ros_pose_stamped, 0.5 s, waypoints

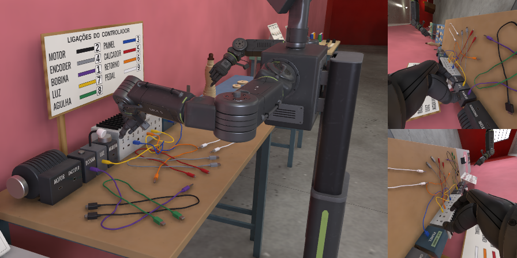R 452 -369 241, 57 5 -82, -9 100 0, 18, tips 12 18 105, 13 60 105, 6 37 62, -9 34 55, -18 33 49. L 451 365 243, 57 -5 -82, 9 100 0, 18, tips 13 -18 105, 13 -60 105, 5 -37 62, -8 -34 55, -18 -32 50. Base. Camera -156 1332 652, 36 -87 -33, -92 -39 2
right_pose: {position: {x: 0.4522, y: -0.3689, z: 0.2415}, orientation: {x: -0.044, y: 0.953, z: 0.012, w: 0.300}}
right_gripper: {position: 0.0175}
right_thumb: {thumb_x: 0.0124, thumb_y: 0.0184, thumb_z: 0.1045}
right_index: {index_x: 0.0129, index_y: 0.0601, index_z: 0.1052}
right_middle: {middle_x: 0.0056, middle_y: 0.0370, middle_z: 0.0620}
right_ring: {ring_x: -0.0087, ring_y: 0.0342, ring_z: 0.0553}
right_little: {little_x: -0.0184, little_y: 0.0333, little_z: 0.0493}
left_pose: {position: {x: 0.4515, y: 0.3649, z: 0.2430}, orientation: {x: 0.042, y: 0.954, z: -0.013, w: 0.298}}
left_gripper: {position: 0.0177}
left_thumb: {thumb_x: 0.0129, thumb_y: -0.0180, thumb_z: 0.1048}
left_index: {index_x: 0.0129, index_y: -0.0600, index_z: 0.1053}
left_middle: {middle_x: 0.0054, middle_y: -0.0367, middle_z: 0.0623}
left_ring: {ring_x: -0.0082, ring_y: -0.0336, ring_z: 0.0551}
left_little: {little_x: -0.0177, little_y: -0.0323, little_z: 0.0495}
base: {forward: 0.0000, left: 0.0000, turn_left: 0.000}

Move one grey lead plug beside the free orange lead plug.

right_pose: {position: {x: 0.4520, y: -0.3690, z: 0.2417}, orientation: {x: -0.044, y: 0.953, z: 0.012, w: 0.300}}
right_thumb: {thumb_x: 0.0125, thumb_y: 0.0183, thumb_z: 0.1046}
right_index: {index_x: 0.0128, index_y: 0.0598, index_z: 0.1052}
right_middle: {middle_x: 0.0055, middle_y: 0.0368, middle_z: 0.0616}
right_little: {little_x: -0.0180, little_y: 0.0333, little_z: 0.0490}
left_pose: {position: {x: 0.4064, y: 0.1866, z: 0.1839}, orientation: {x: -0.072, y: 0.970, z: 0.015, w: 0.232}}
left_index: {index_x: 0.0132, index_y: -0.0598, index_z: 0.1057}
left_middle: {middle_x: 0.0051, middle_y: -0.0361, middle_z: 0.0625}
left_ring: {ring_x: -0.0083, ring_y: -0.0336, ring_z: 0.0552}
left_little: {little_x: -0.0171, little_y: -0.0325, little_z: 0.0490}
base: {forward: 0.0000, left: -0.0001, turn_left: 0.000}
